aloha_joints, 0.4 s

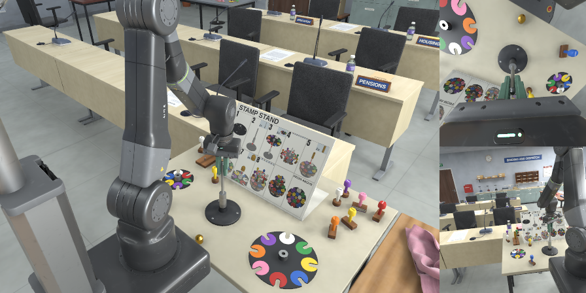R joints -19 24 116 0 40 168, 386 42 187, 0 0 -100, -51 86 0, 10. Torso joints 524. Base. Camera -223 -562 850, 59 59 -55, 70 -71 -2
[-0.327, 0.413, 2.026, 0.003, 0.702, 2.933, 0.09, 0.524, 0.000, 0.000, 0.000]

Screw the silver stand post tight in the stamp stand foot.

[-0.326, 0.415, 2.025, 0.002, 0.701, 2.924, 0.19, 0.524, 0.000, 0.000, 0.000]
